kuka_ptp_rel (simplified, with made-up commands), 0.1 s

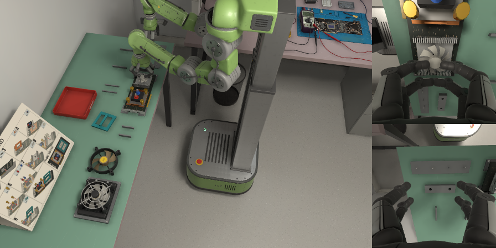R joints 4 -13 58 70 115 154 20, 480 -229 101, 0 0 -100, -1 100 0, 92, tips 19 -54 147, 18 54 147, -18 54 147, -18 -54 146. L joints -26 -9 64 46 141 122 -16, 479 -11 48, 0 -7 -100, 100 -1 0, 17, tips 18 18 131, 18 -15 131, -18 -6 127, -18 6 127. Torso joints 725. Base. Camera 50 1133 1295, 10 -57 -82, -98 -17 0

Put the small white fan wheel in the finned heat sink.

R: GRIP(92.3)
L: PTP_REL {A1 0.08, A2 0.20, A3 -0.11, A4 -0.20, A5 0.03, A6 0.19, A7 0.09}
L: GRIP(2.5)
